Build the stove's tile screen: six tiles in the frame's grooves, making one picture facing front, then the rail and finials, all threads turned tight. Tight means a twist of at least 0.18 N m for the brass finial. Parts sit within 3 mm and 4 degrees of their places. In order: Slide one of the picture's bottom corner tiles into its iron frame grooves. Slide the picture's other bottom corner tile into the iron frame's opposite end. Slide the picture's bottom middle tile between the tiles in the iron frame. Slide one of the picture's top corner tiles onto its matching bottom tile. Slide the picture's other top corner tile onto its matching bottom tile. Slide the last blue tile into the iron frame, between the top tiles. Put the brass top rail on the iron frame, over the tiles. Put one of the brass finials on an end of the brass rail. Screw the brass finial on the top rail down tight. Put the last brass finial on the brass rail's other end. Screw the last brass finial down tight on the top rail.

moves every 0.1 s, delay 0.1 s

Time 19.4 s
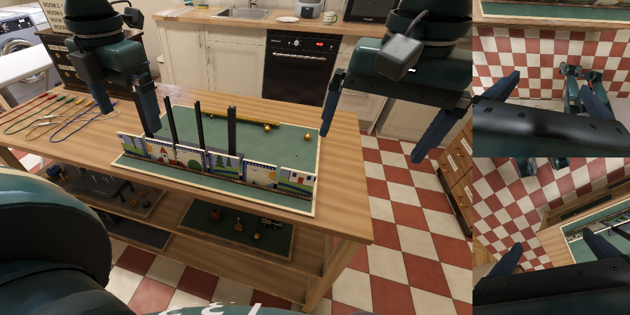C542 R547553313500600500413500549110e590493252 L452558335500600499588500452110e391503292 E529542

hold
B501501501
B502504503
B505508505
B507512508
B510516510
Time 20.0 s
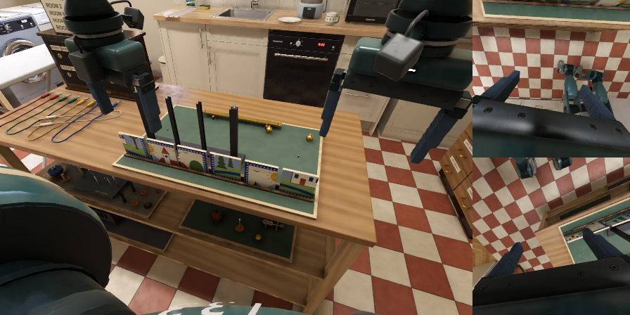C542 R547553313500600500413500549110e590493253 L452558335500600499588500452110e391503292 E529542

B512520513
B514523515
B516526518
B518529520
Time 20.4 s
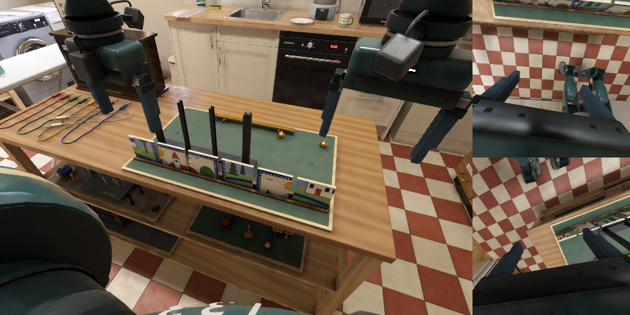C542 R547553313500600500413500549110e590493252 L452558335500600499588500452110e391503292 E529542

B519532521
B520534522
B521536524
B522538525
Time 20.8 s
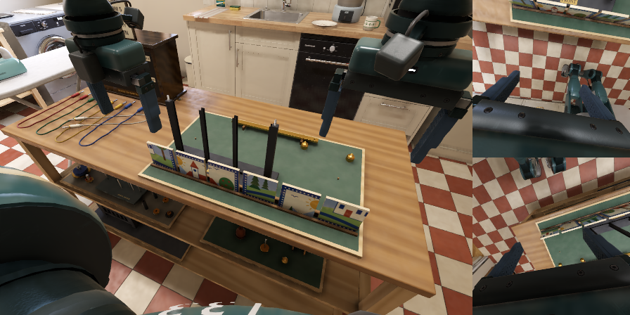C542 R547553313500600500413500549110e590493252 L452558335500600499588500452110e391503292 E529542

B523539526
B524540526
B524540526
B523539526
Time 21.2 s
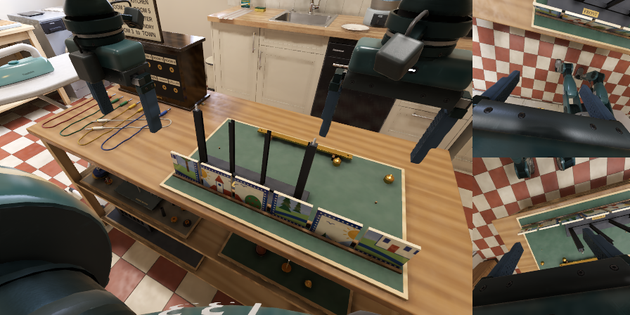C542 R547553313500600500413500549110e590493252 L452558335500600499588500452110e391503292 E529542

B523539526
B523538525
B522537524
B520535523
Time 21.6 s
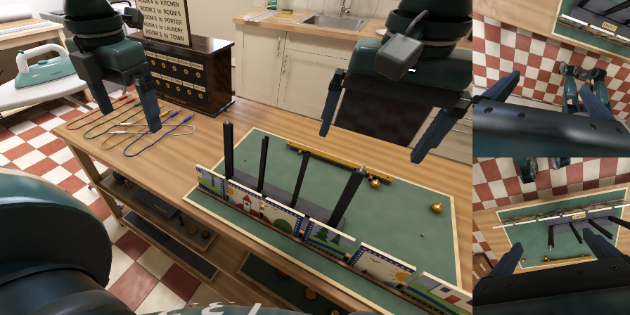C542 R547553313500600500413500549110e590493253 L452558335500600499588500452110e391503292 E529542

B519532522
B518530520
B516527518
B515524516
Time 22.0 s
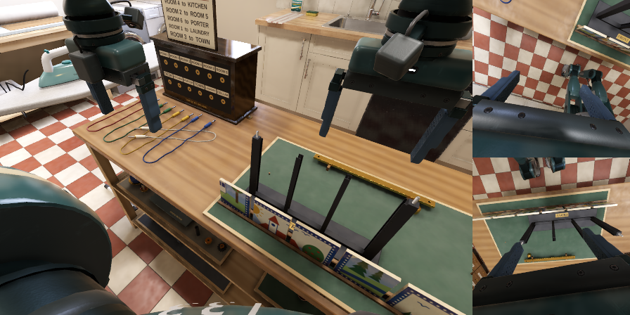C542 R547553313500600500413500549110e590493252 L452558335500600499588500452110e391503292 E529542

B513521514
B510517511
B508513509
B506509506
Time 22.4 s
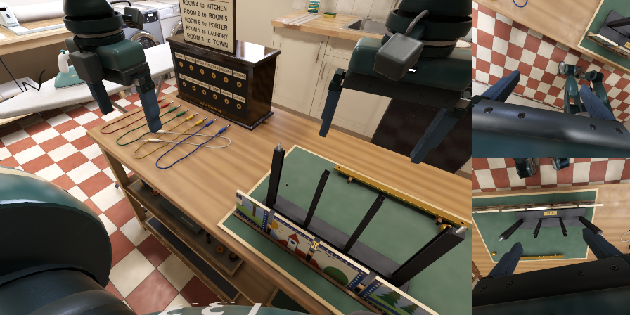C543 R547553313500600500413500549110e590493252 L452558335500600499588500452110e391503292 E529542

B503505504
hold
hold
hold
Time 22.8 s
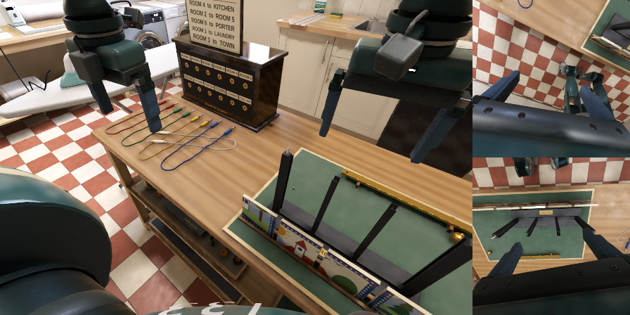C543 R547553313500600500413500549110e590493252 L452558335500600499588500452110e391503292 E529542

hold
hold
hold
hold
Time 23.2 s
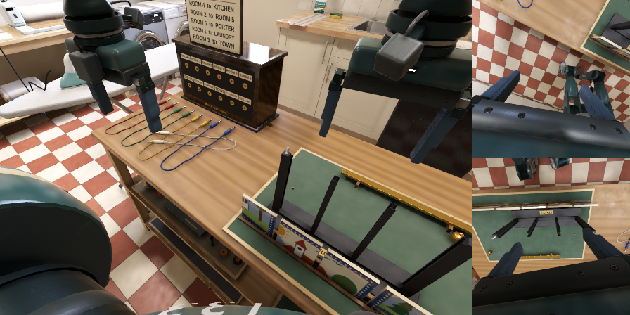C542 R547553313500600500413500549110e590493252 L452558335500600499588500452110e391503292 E529542

E495500
E474502
E441504
E408507
E386508
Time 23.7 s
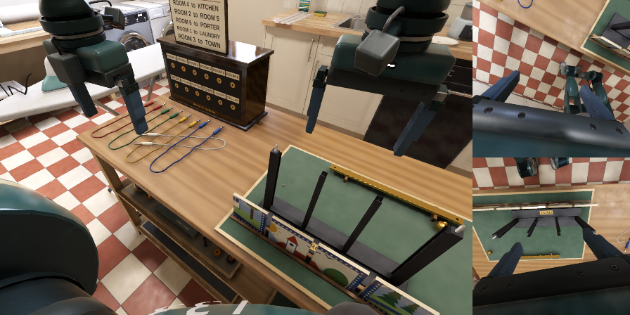C543 R539553317500600500409500541110e588493261 L443558331500600499592500460110e386503282 E524543

E382508
E398507
E430505
hold
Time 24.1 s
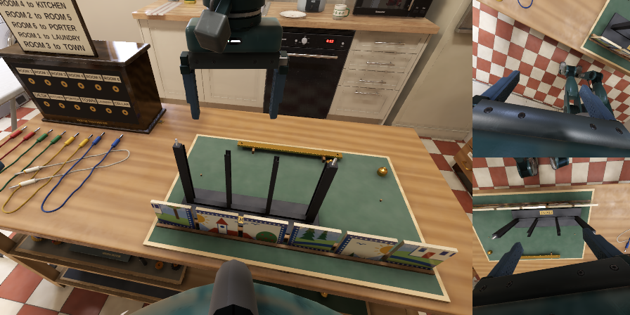C545 R494552326500600500400500495110e563492298 L402557294500600499600500507110e374502225 E496544

hold
hold
hold
hold
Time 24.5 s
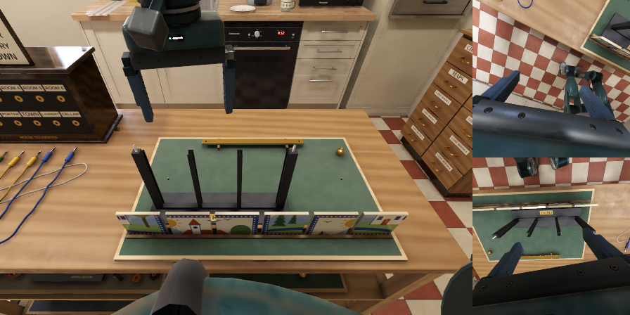C545 R482552325500600500402500482110e554492306 L395557281500600499598500519110e376502209 E489545

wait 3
R498500503501499501500
R495501507503498503500
R492501511506497505500
R490500515508495507500
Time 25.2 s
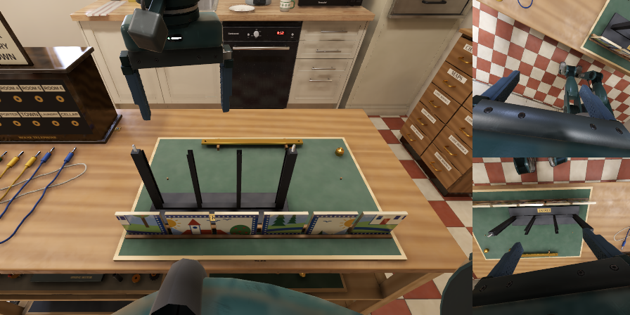C545 R480552327497600503402497480110e554492306 L395557281500600499598500520110e376502209 E489545

R487499519510493509500
R484497522512492510500
R481495525515491511500
R478491527517489513500
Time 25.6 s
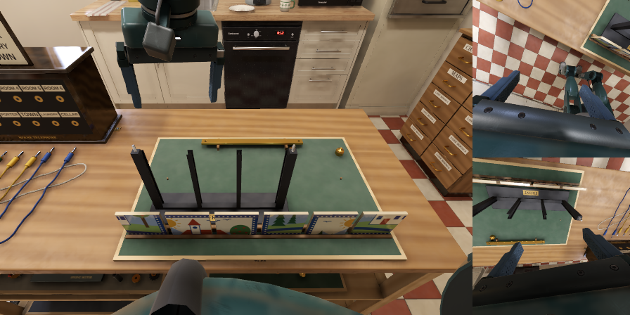C545 R474551335483597518406489469110e556493307 L395557281500600499598500520110e376502209 E489545

R476487528519486514500
R474482528521484515500
R471476526524482516500e510510506
R470470522526480516500e511511506
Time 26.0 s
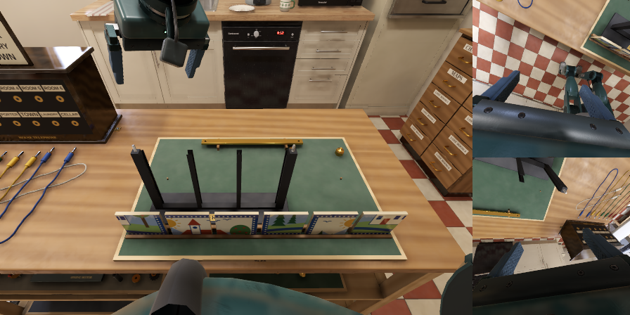C545 R464545347458582538418483446110e559496308 L395557281500600499598500520110e376502209 E489545

R471465517528479516500e511511506
R472459511531477516500
R474456501533475515500
R477454491535474515500
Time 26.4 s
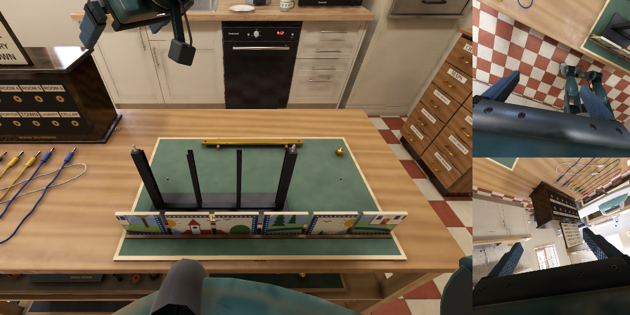C545 R452529353428550548443498418110e563500311 L395557281500600499598500520110e376502209 E489545

R481455481536472514500
R486457470539471513500e513512504
R493462460540471512500
R500470450541470510500
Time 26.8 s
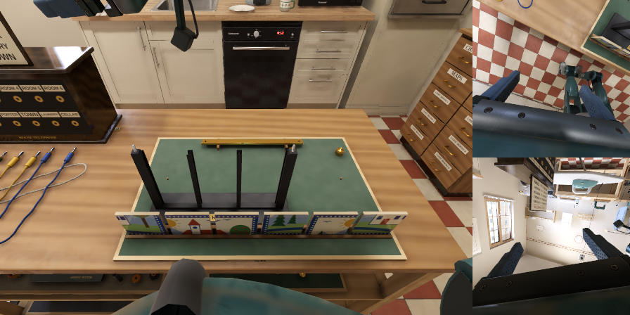C545 R444511344405511530477540411110e569505313 L395557281500600499598500520110e376502209 E489545

R507480444542469509500
R514492440542469508500e514514502
R521506439542469506500e514517503
R528518442542469504500e514515502
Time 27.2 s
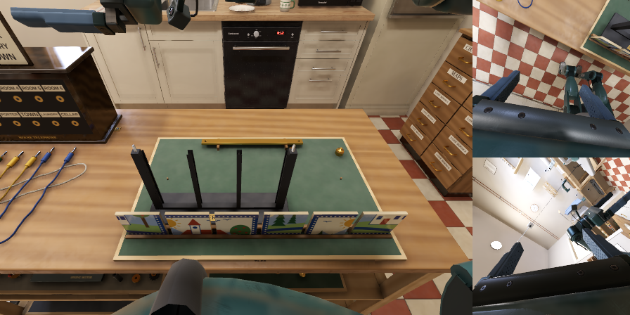C545 R448504320401494486502585447110e575510313 L395557281500600499598500520110e376502209 E489545

R534529446541469502500e513511500
R539539453541470499500e513511499
R543547463540472497500e513510498
R545551475538473495500e513506497
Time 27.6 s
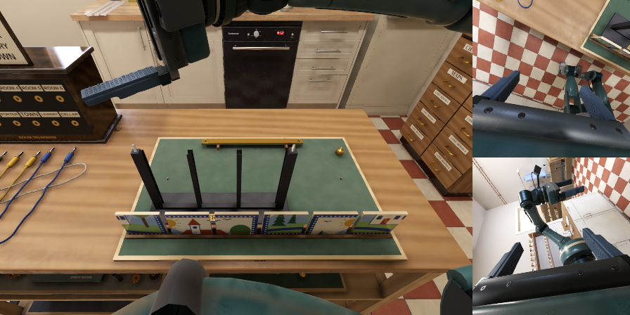C545 R463517298417515447512599510110e581515314 L395557281500600499598500520110e376502209 E489545

R547552485536475492500e512505497
R548552495535477490500e512504496
R547548505533480489500e512503495
R546543513531482487500e511501495
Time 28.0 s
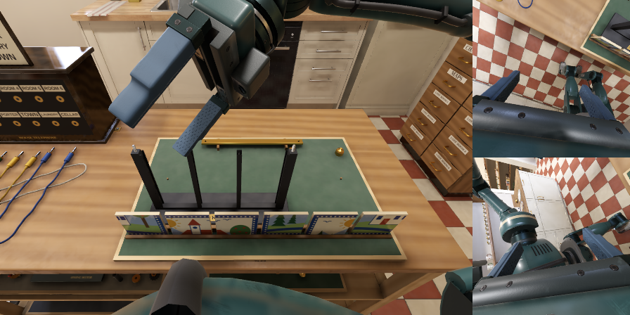C545 R480537292438550439510581557110e587518312 L395557281500600499598500520110e376502209 E489545

R545537520529485486500e510500495
R544531524527487486500e510499494
R541524526524489486500e509498494
R538518527522491486500e508499495
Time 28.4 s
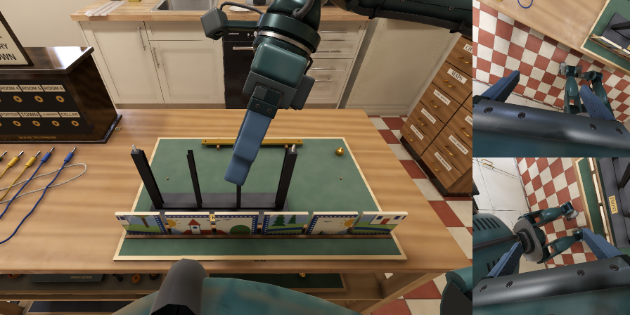C545 R502555301467586460506544590110e592519309 L395557281500600499598500520110e376502209 E489545

R534512526520494487500e507498495
R531508524518495488500e507498495
R528505522516496489500e504498496
R524502519513497490500e505500497
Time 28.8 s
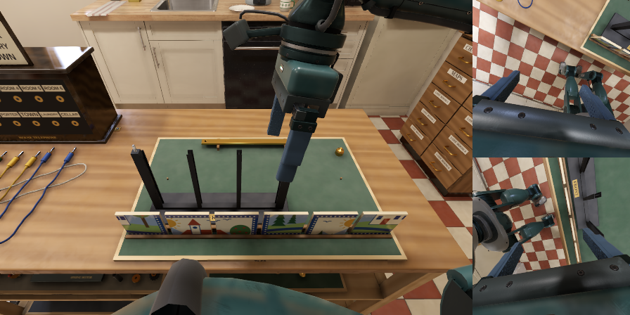C545 R515559310485597481503519598110e595518307 L395557281500600499598500520110e376502209 E489545

R520501515510498492500
R515500512508499493500
R511500509506499495500
R506499505
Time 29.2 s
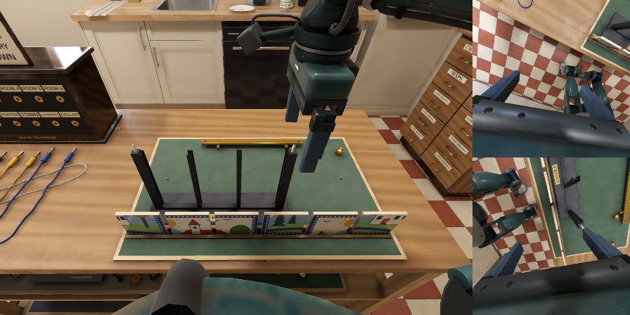C545 R524560318499600498501502600110e597518306 L395557281500600499598500520110e376502209 E489545

R503500502501500499500
hold
hold
hold
R499512499500500500460
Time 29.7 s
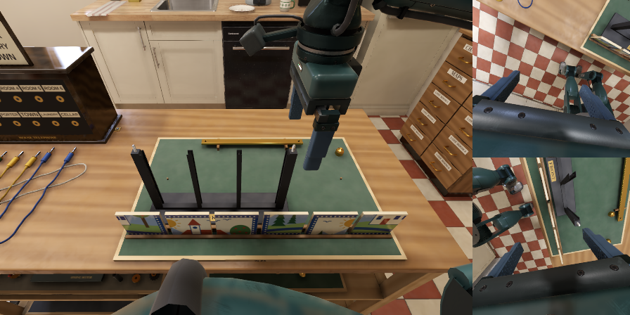C545 R526560319500600500501500600110e598518305 L395557281500600499598500520110e376502209 E489545

R499527499500500500460
R500542499500500500460
R500551500500500500460
R499556500500500501460
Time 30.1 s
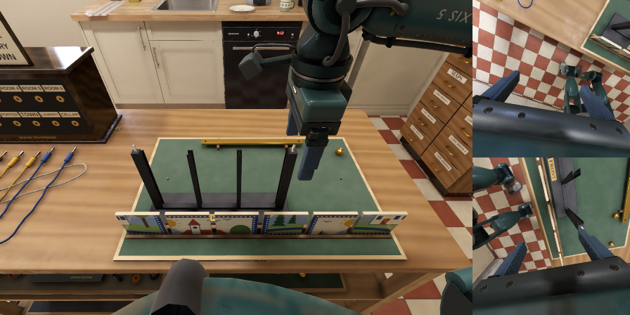C545 R525570318500600500501500600091e598522306 L395557281500600499598500520110e376502209 E489545

R499558499500500501460
R500557499500500500463e499523504
R500554500e498521504
R500544500e498518503
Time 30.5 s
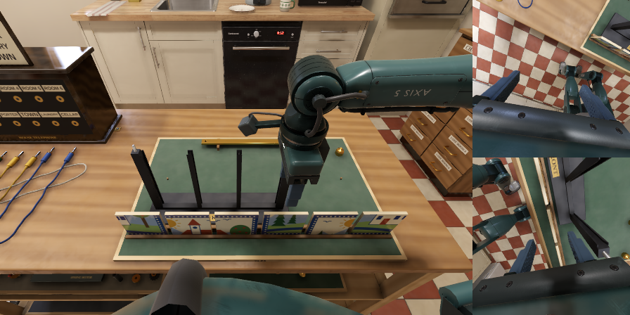C545 R525595318500600500501500600055e599533308 L395557281500600499598500520110e376502209 E489545

R500532499
R500516500
hold
hold
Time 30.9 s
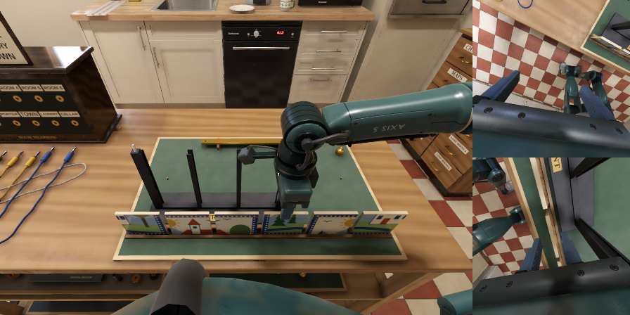C545 R525609318500600500501500600036e598539309 L395557281500600499598500519110e376502209 E489545

hold
hold
R500511500500500501500
R500523500
R500525500
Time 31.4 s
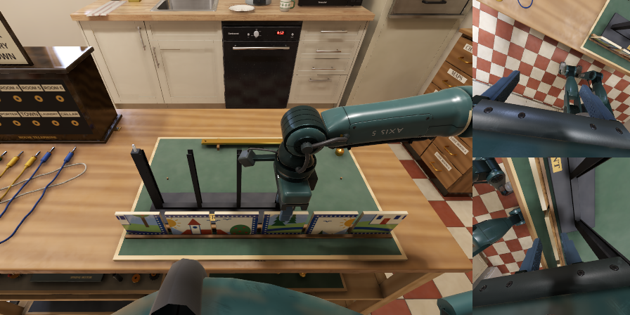C545 R525610318500600500501500600036e598540309 L395557281500600499598500520110e376502209 E489545

R500519500
R500510500
hold
hold
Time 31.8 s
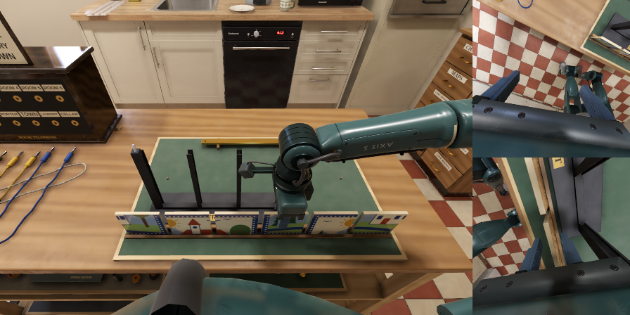C545 R525619318500600500501500600036e597544310 L395557281500600499598500520110e376502209 E489545

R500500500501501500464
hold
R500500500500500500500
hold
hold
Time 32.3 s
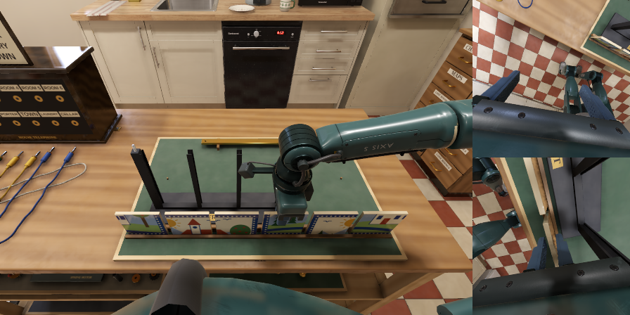C545 R525619318499600501501499600014e597544310 L395557281500600499598500520110e376502209 E489545

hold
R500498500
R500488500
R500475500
